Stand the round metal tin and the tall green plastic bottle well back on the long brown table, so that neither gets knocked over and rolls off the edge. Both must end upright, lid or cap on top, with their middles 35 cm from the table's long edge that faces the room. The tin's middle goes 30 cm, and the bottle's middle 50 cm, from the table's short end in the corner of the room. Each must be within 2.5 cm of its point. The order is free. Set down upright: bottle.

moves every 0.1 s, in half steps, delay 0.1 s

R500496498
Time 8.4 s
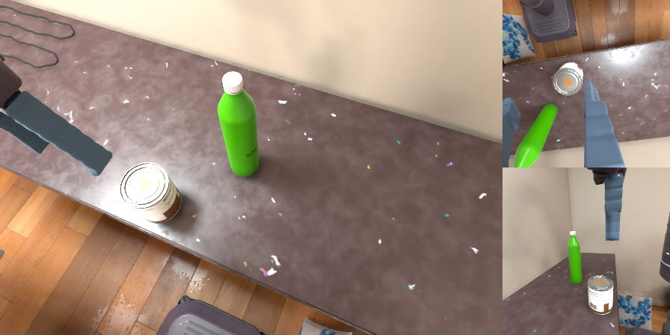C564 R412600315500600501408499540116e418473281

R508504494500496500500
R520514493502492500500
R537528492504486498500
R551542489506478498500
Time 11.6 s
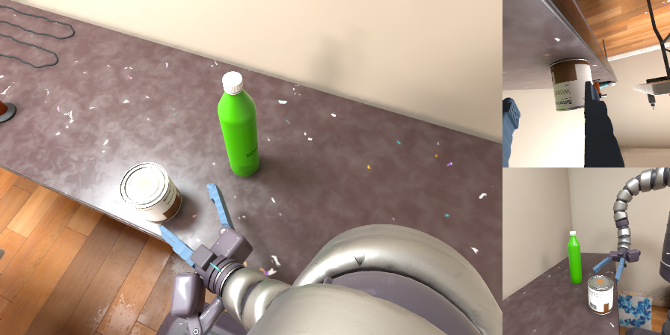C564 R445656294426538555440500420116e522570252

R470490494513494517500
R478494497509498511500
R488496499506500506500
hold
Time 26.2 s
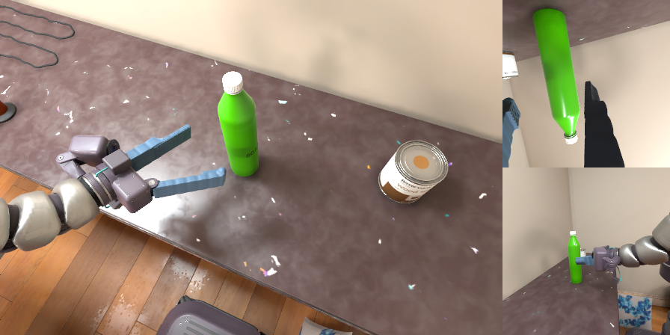C564 R461632339566526570427500569116e383560280

hold
R502496496
hold
hold
R514498505
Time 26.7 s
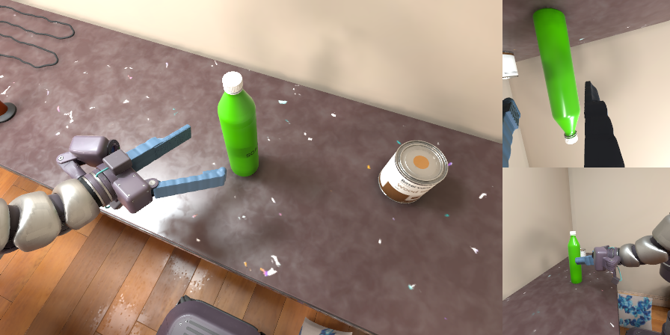C564 R461632339566526570427500568116e383560280

R529498514
R549498523
R558498531
R564498534
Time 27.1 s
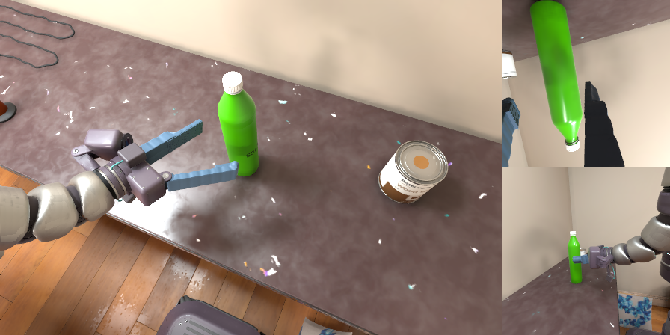C564 R470633345567526570428500569116e394559287

R562498534
R554500529
R543500525
R527500518
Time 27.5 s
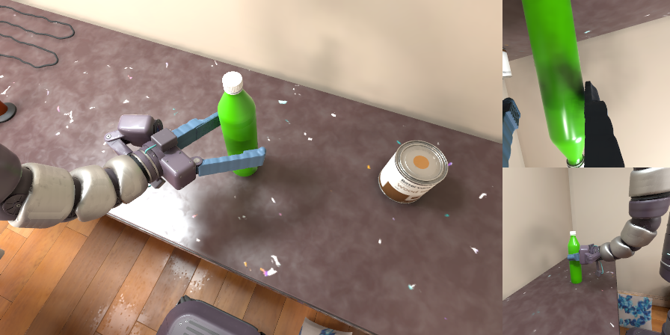C564 R482633351567526570428500569116e406559293

R519498511
R512496505
R504496500
hold
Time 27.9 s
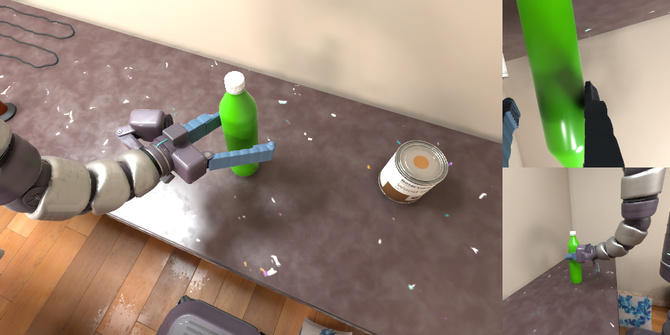C564 R485633353566526570427500569116e412558296

R500498498500500500460
R502496498500500500460
R502496496500500500460
R502496496500498500460
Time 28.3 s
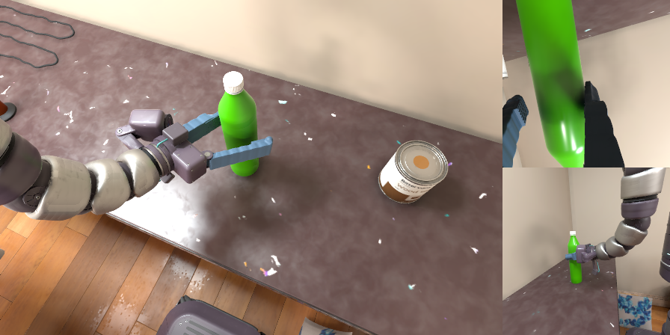C564 R485633353566526570427500569085e412558296

R500498498500500500460
R502498498502500500490
R502496498502500500490
R502486496500500500490
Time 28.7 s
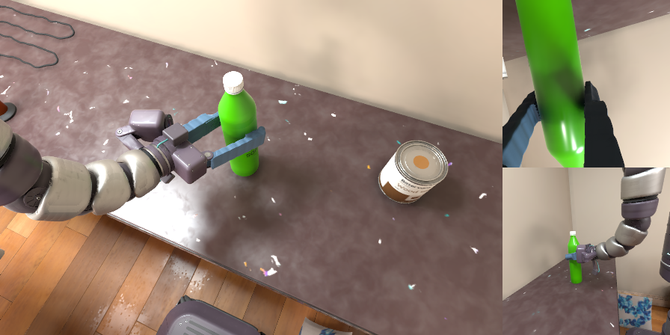C564 R485633353566526571427500568075e412558296

R502476498
R506460498
R510454499
R510458499
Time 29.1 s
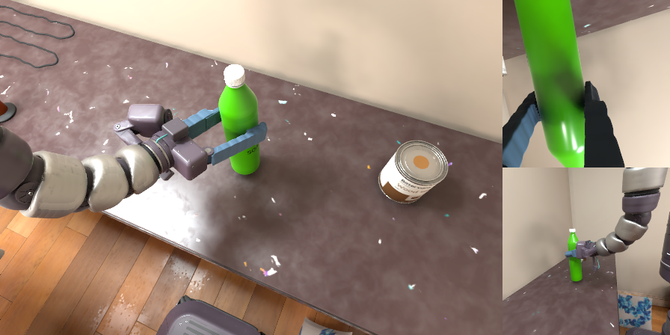C564 R486627353566527571427499568074e411553294

R510468499
R508482498
hold
hold
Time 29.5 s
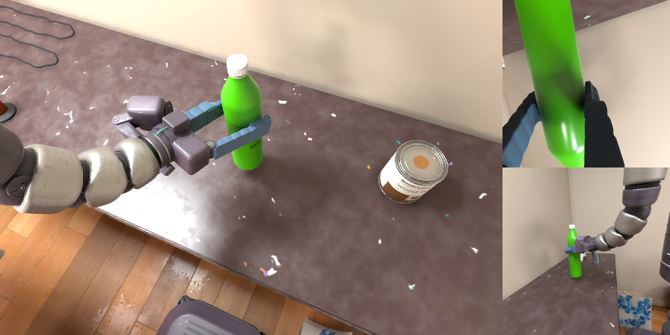C564 R487624354566526571427499568074e411551294

R500492496
hold
hold
R516494499
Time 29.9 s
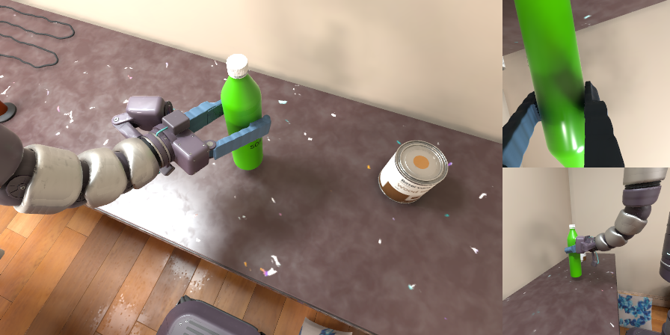C564 R487624354566526571427499568074e411551294

R536494500498502498500
R564494502e560500507
R582494503498502500500e581494513
R598494502498502500500e601490516
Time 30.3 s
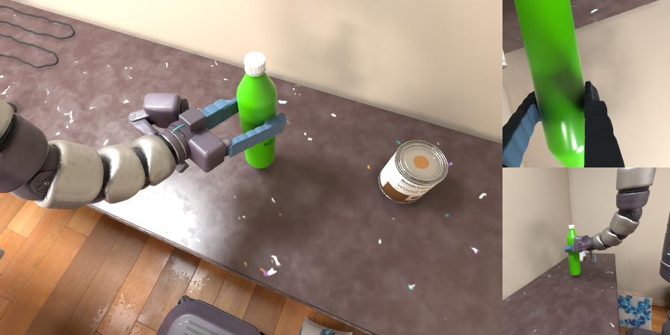C564 R497624355567525570428500569074e418551296

R604494504496504500500e609492512
R606494504e616488507
R608494504498502502500
R602500504498502500500
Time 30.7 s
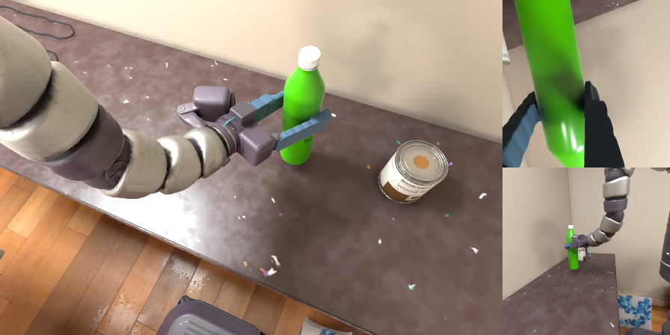C564 R520624357569525568430500571074e441550298

R590508503496502500500
R558526501
R520540499
R502540496
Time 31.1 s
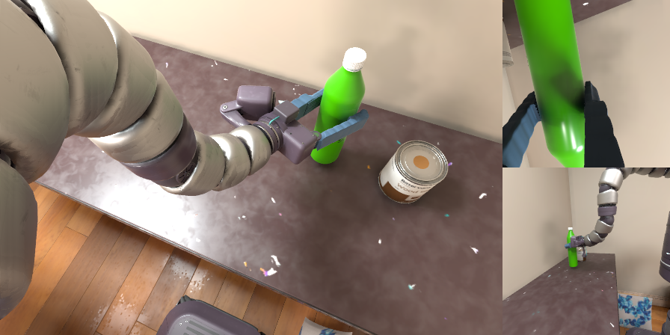C564 R537628358570525567431500572074e464551298

R498524498498500502500
R498508498
R496504498
hold
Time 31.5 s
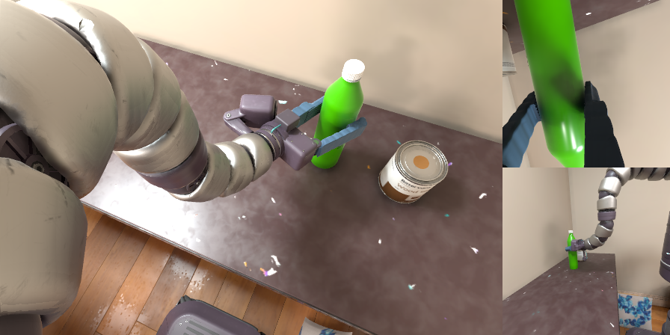C564 R538633358570525567431500572074e468557297

hold
R498496498500500500500
hold
hold
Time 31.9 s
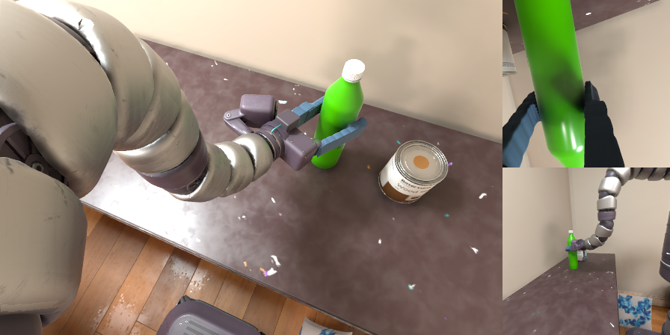C564 R538633358570525567431499572074e468557297

hold
R498494498
hold
hold
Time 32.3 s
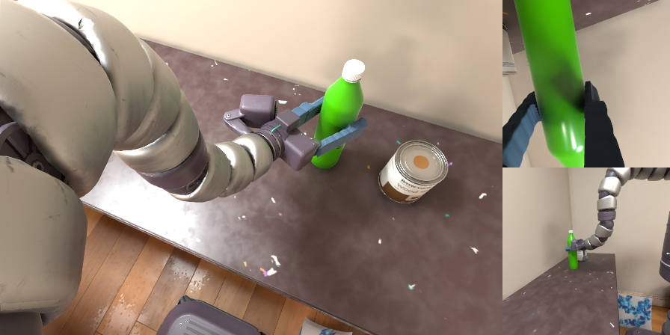C564 R538633358570525567431499572074e468557297

hold
R500496498500500500540
R500496498500500500540
R498496498500500500540
R498498498500500500530
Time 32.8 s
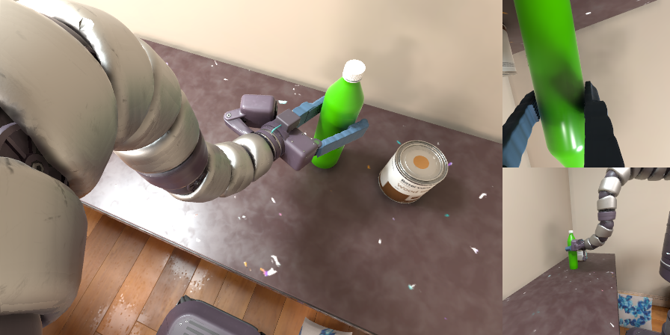C564 R538632358570525567431499572086e468557297

hold
hold
R496498498
R484500495498500500500
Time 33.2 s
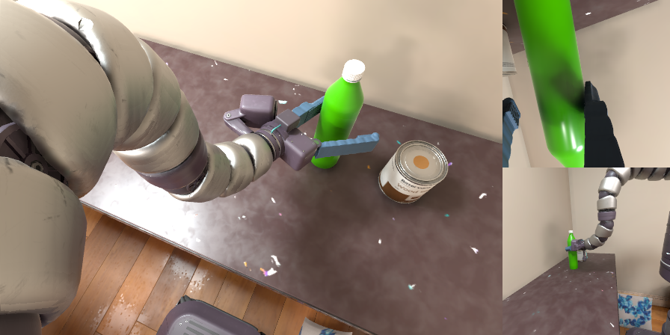C564 R537633358570525567431499572116e468557297

R469500488
R453496475
R444490463
R437486450
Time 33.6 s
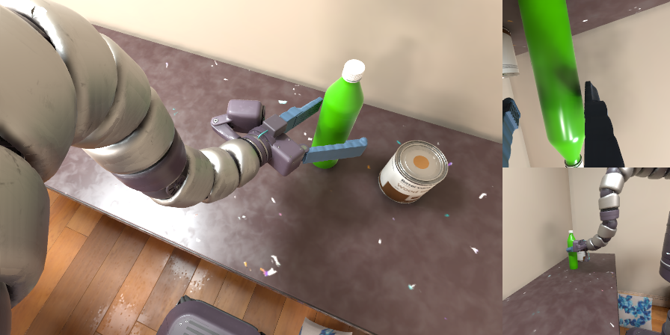C564 R530633354569526567431500572116e461557298

R433484446
R441486446
R450488457
R464492466
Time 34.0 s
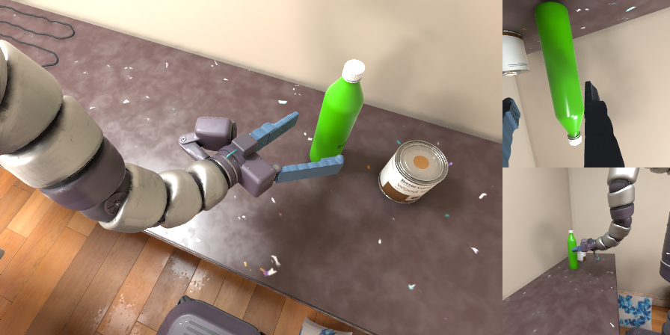C564 R515630342569526568430500571116e436557295

R477494477
R491498487
R498498494
hold
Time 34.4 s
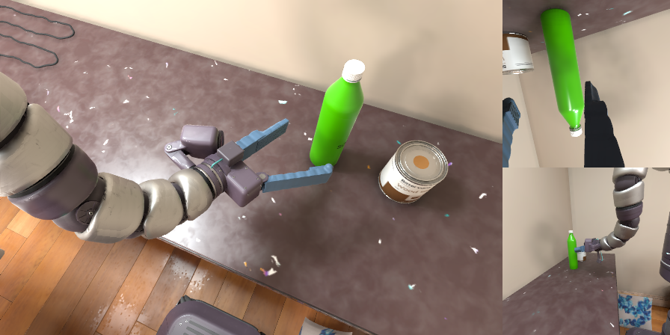C564 R512630340570526567431500572116e431558294

hold
hold
hold
hold
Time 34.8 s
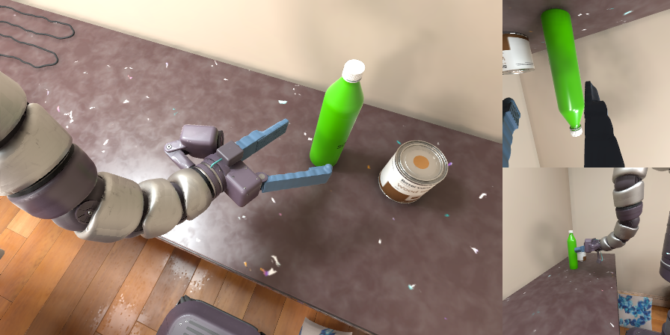C564 R512630340570526567431500572116e431558294

hold
hold
hold
hold
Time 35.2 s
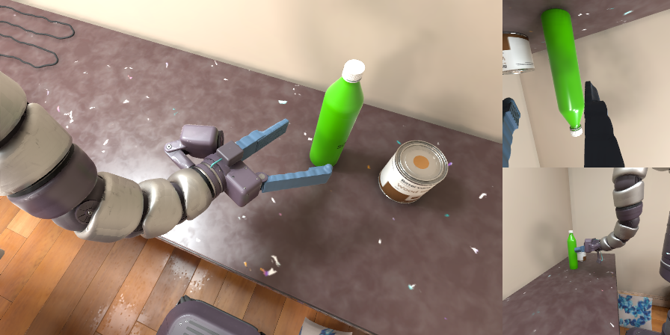C564 R512630340570526567431500572116e431558294

done
